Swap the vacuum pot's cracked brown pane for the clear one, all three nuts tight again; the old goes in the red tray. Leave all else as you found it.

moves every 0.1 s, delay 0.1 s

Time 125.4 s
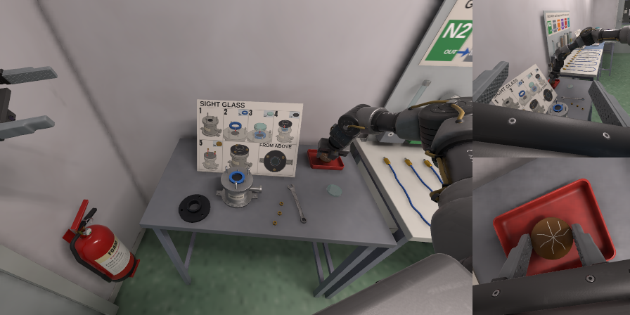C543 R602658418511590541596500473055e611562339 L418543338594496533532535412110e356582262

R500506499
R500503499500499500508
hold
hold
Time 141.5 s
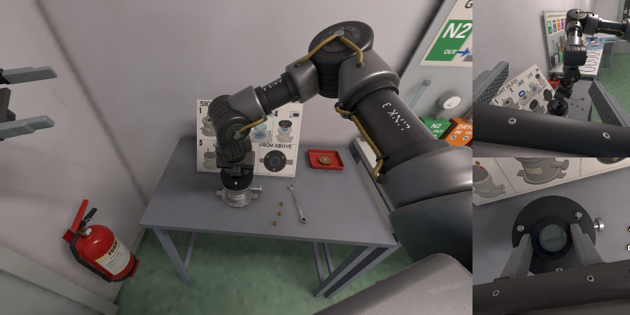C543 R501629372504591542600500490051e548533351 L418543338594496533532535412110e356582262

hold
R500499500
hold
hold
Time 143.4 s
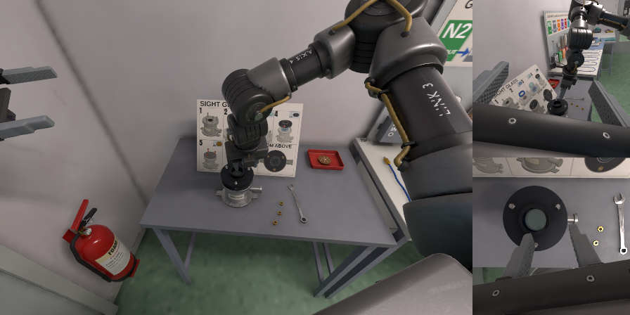C543 R512618361503595530596489526041e563521348 L418543338594496533532535412110e357582262

R541549462485458492491
R535554466485459494500
R531556469486462496500e534556508
R525556474488466498500
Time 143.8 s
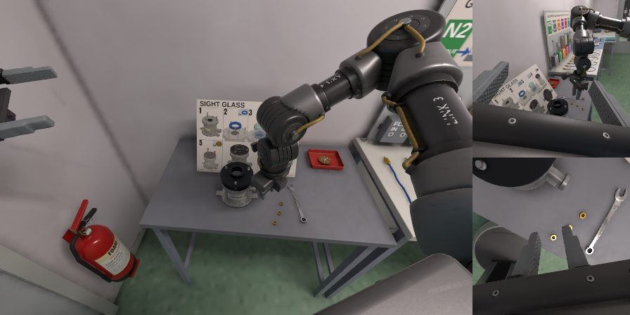C543 R527637346501599512566491575030e577537351 L418543338594496533532535412110e356582262

R518551482491473499500
R510540490494482500500
R503524496497491500500e504524501
R500510499
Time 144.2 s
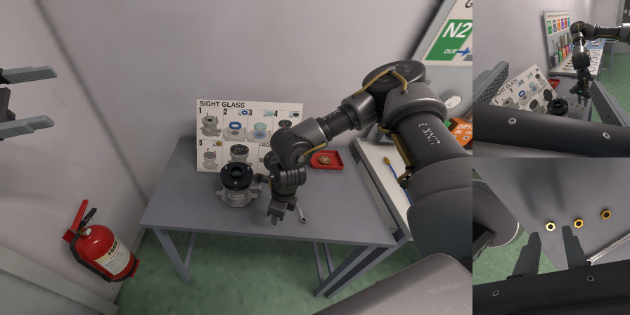C543 R533655340500600500538500592030e582552352 L418543338594496533532535412110e356581262

R500502500500499500500
hold
hold
R500505500500500500494
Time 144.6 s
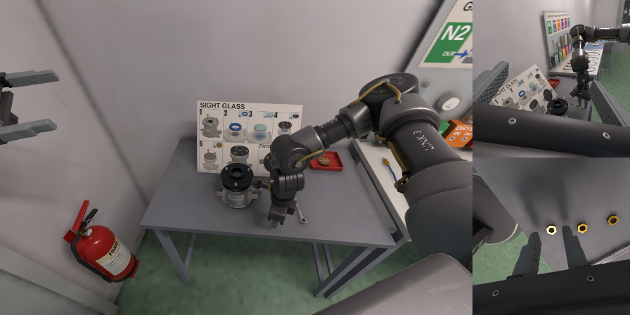C543 R533658340500600500537500593030e583555352 L418544338594496533532535412110e356582261

R499511500
R499513499500501500500
R500511500
R501507500
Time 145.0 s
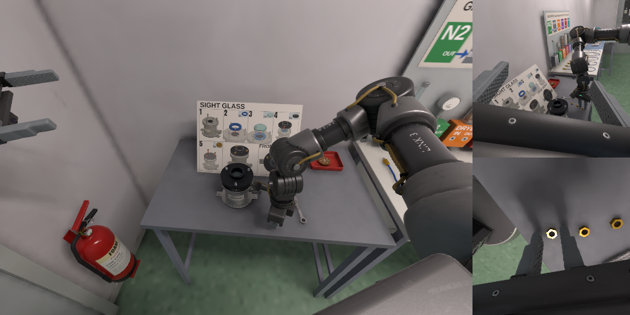C543 R533662340500600500537500593024e582558352 L418544338594496533532535412110e356582261

hold
hold
hold
R499499500500500500485
hold
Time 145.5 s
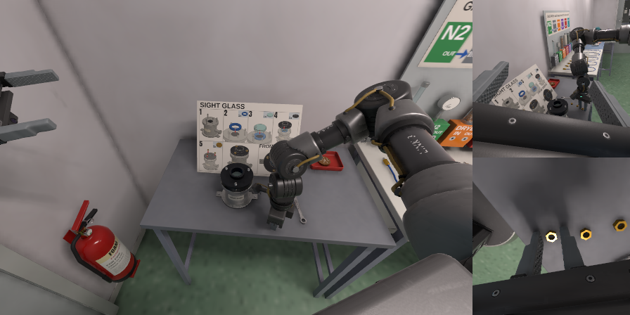C543 R533663340500600500538500593024e582559352 L418544338594496533532535412110e356582261

R500500500
hold
hold
hold
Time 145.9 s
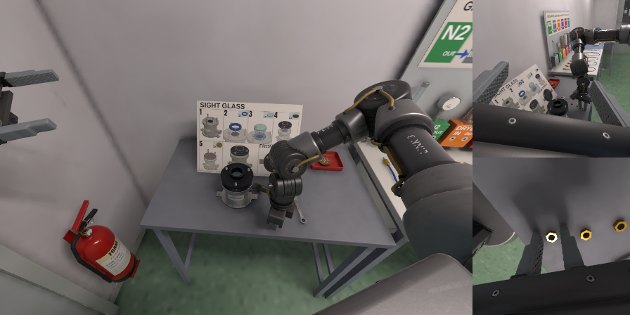C543 R533663340500600500538500593012e582559352 L418544338594496533532535412110e356582261

hold
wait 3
R499488500500495500500
R497474501500488500500
R491457505500475500500
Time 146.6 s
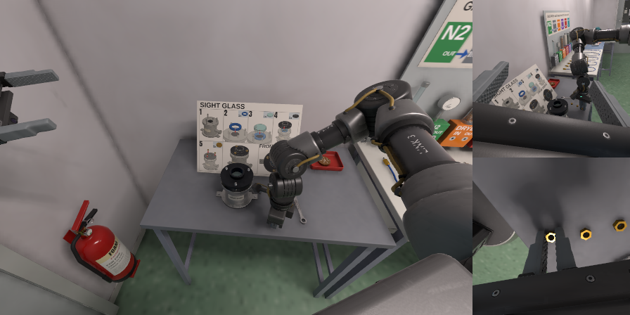C543 R533659340500600500531500595012e582556352 L418544338594496533532535412110e356582261

R485447509500463500500
R475443514500452500500e484452498
R468444517500446500500
R461447521500442499500
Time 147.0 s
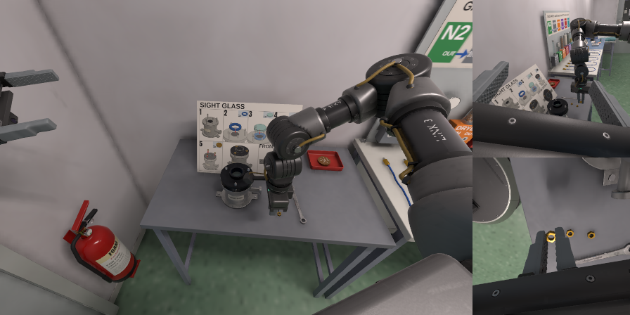C543 R526641344499600500482500598012e577539351 L418544338594496533532535412110e356582262

R457451524500442499500
R454459526500447500500e460468495
R453468526500452500500e457473494
R462486521500465500500
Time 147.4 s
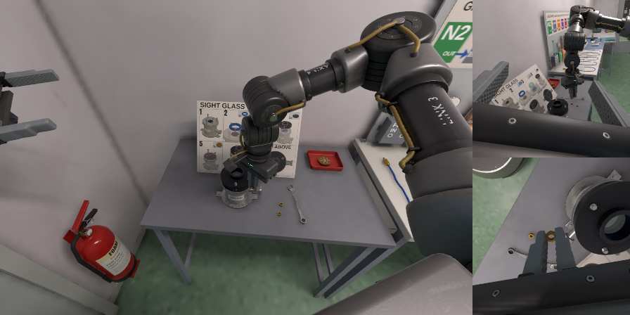C543 R509622354500600500420500559012e562526349 L418544338594496533532535412110e356582261

R473502515500478500500
R487514508500489501500
R496518504
R501517501
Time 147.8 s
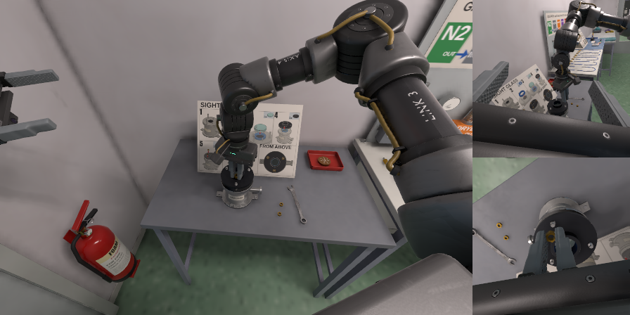C543 R500623359500600499406500535012e555527350 L418544338594496533532535412110e357582261

R501514500
R500511499
R499510499
R500508500
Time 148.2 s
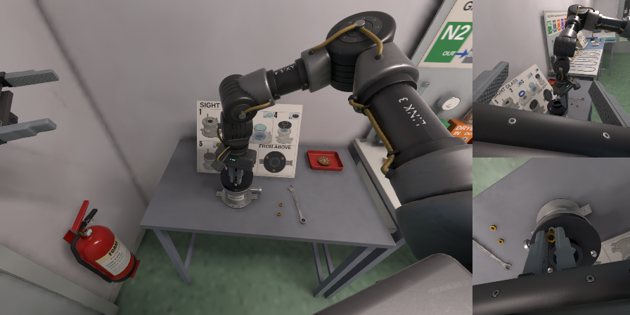C543 R500629359500600500406500535012e554531351 L418544338594496533532535412110e357582261

R500507500
hold
hold
R500501500
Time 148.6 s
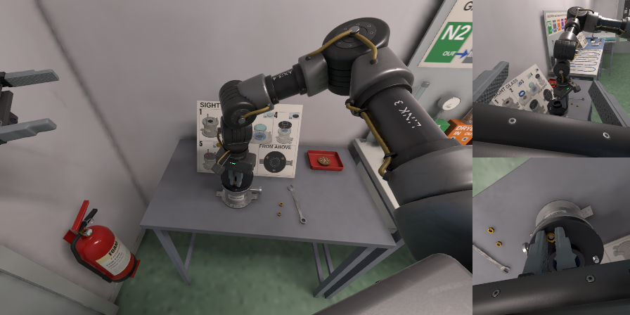C543 R500631359500600500406500535012e553532351 L418544338594496533532535412110e356582261

hold
hold
R500501500500523500500
R500501500500546500500
R500501500500559500500
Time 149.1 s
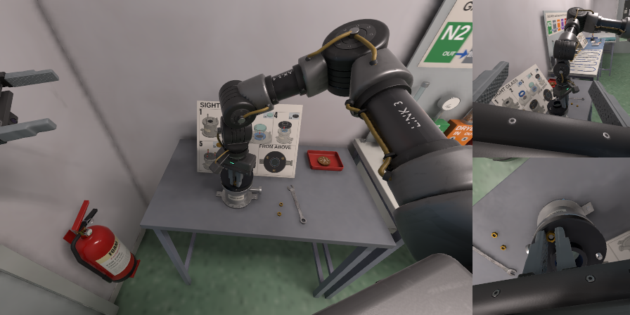C543 R500631359500600500419500559012e554534352 L418544338594496533532535412110e357582261

R500501500500561500500
R500501500500561500500
R500501500500562500500e503509502
R500501500500562500500
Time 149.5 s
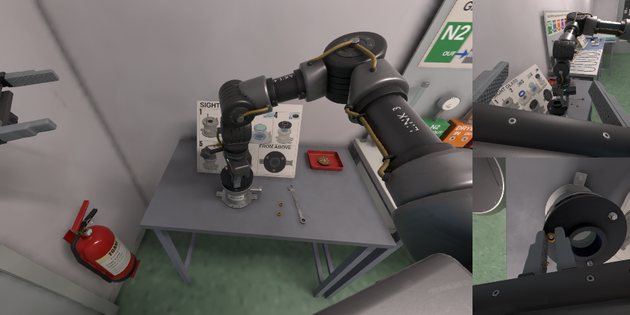C543 R500631359500600500489500599012e555538353 L418544338594496533532535412110e356582261

R500501500500562500500e500500500
R500501500500561500500
R500501500500562500500e499500500
R500501499500562500500e501499500
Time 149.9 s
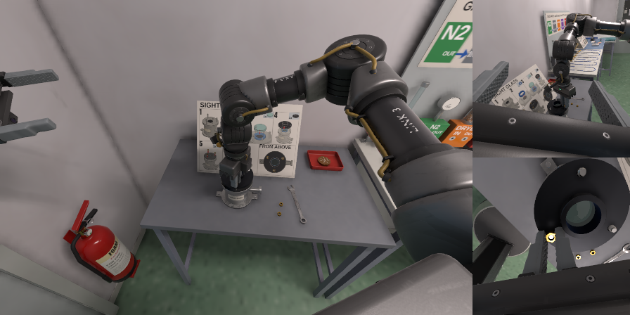C543 R500631359500600500566500575012e556539353 L418544338594496533532535412110e356582262

R500501499500561500500e500499500
R500501499500561500500
R500501499500560500500e500500500
R500501499500560500500e498497499
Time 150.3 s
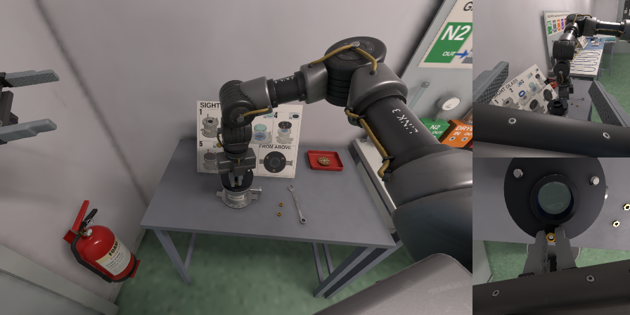C543 R500631359500600500600500502012e556539353 L418544338594496533532535412110e356582261

R500501499500561500500
R500501499499561500500e499500500
R500501500499561500500
R500501500500560500500e500504501
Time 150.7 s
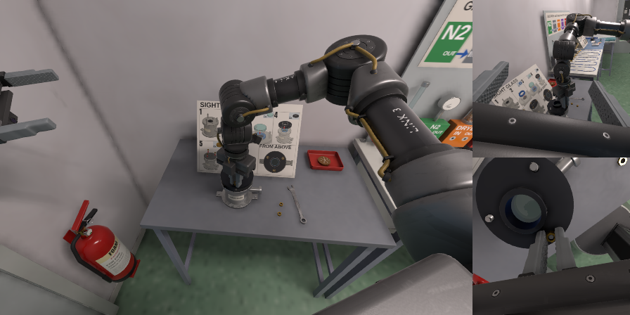C543 R500631359500600500569500428012e556538353 L418544338594496533532535412110e356582261

R500501500500561500500e500500500
R500501500500561500500e498496499
R500501500500561500500
R500501500500560500500e500500500
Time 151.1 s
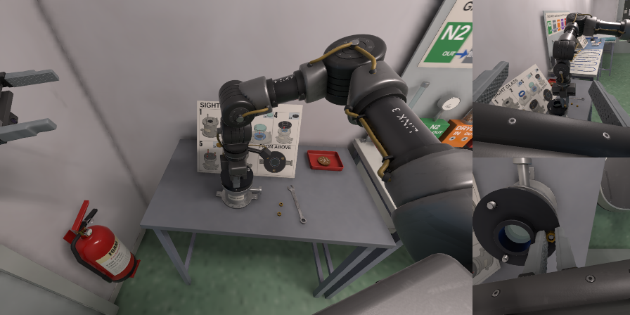C543 R500631359500600500493500400012e555539353 L418544338594496533532535412110e356582262

R500501500500561500500e500500500
R500501500500561500500
R500501500500557500510e503508502
R500501500500539501506
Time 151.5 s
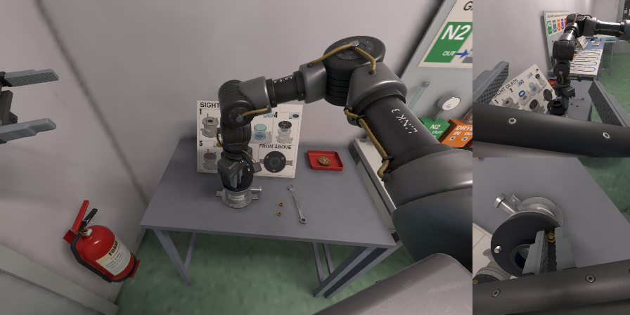C543 R500631359500600500424500436013e556540353 L418544338594496533532535412110e356582262

hold
hold
R500498499500496500500
R500493499500476500500
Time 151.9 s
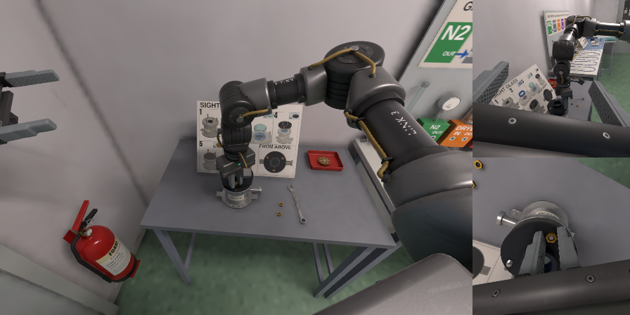C543 R500631359500600500415500447018e556541353 L418544338594496533532535412110e356582261

R500488499500453500500e498482496
R500490499500439500500
R501495499500436500500
R500499499500436500500
